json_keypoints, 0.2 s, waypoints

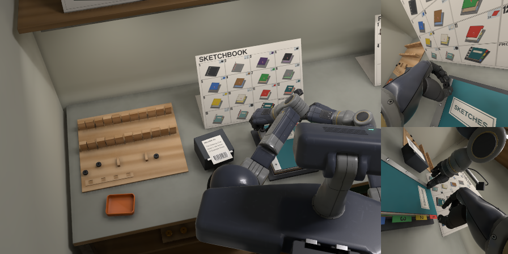R 659 26 97, 38 41 -83, 4 89 45, 9, tips 15 30 124, 15 64 126, 6 44 74, -10 40 66, -21 39 60. L 628 177 59, 1 0 -100, -32 -95 0, 20, tips 21 -30 124, 23 -64 125, 7 -64 124, -10 -42 58, -22 -41 52. Base. Camera -494 141 1422, 61 18 -77, 23 -97 -4
{"right": {"points": [612.9, -22.5, 196.4, 658.2, 13.5, 90.2, 659.3, 39.4, 103.4], "thumb": [14.9, 29.6, 124.2], "index": [15.2, 63.6, 125.5], "middle": [6.4, 43.8, 74.1], "ring": [-9.6, 40.0, 66.2], "little": [-21.3, 39.3, 59.6]}, "left": {"points": [627.8, 176.8, 179.4, 622.0, 158.0, 59.4, 634.8, 195.6, 59.4], "thumb": [21.4, -29.6, 123.8], "index": [23.4, -64.2, 124.7], "middle": [6.7, -64.4, 124.4], "ring": [-9.9, -41.5, 57.9], "little": [-22.1, -40.5, 52.3]}, "base": [0.0, 0.0, 0.000]}

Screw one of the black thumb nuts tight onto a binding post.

{"right": {"points": [613.1, -22.6, 196.2, 658.3, 13.3, 90.0, 659.4, 39.2, 103.2], "thumb": [14.9, 29.9, 124.2], "index": [15.5, 63.7, 125.7], "middle": [6.4, 43.7, 74.1], "ring": [-9.6, 40.0, 65.8], "little": [-21.1, 39.3, 59.7]}, "left": {"points": [627.8, 175.3, 178.4, 624.6, 156.1, 58.4, 630.6, 195.3, 58.5], "thumb": [21.1, -29.3, 123.8], "index": [23.8, -65.0, 125.8], "middle": [6.7, -64.2, 124.5], "ring": [-10.0, -42.1, 57.5], "little": [-21.0, -41.0, 51.5]}, "base": [-0.1, 0.1, 0.000]}
